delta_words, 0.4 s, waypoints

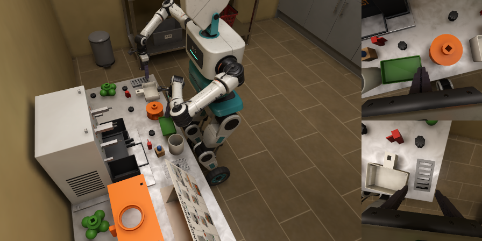R -255 1110 1431, 0 100 0, -39 0 92, 94. L -83 1119 1028, -25 97 -6, -26 -1 97, 2. Base. Camera 1190, 0 75 66, 100 0 0

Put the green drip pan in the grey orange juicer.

R right 0 open 1 L left 60 up 67 near 54 ccw 2 close 2 B500500500
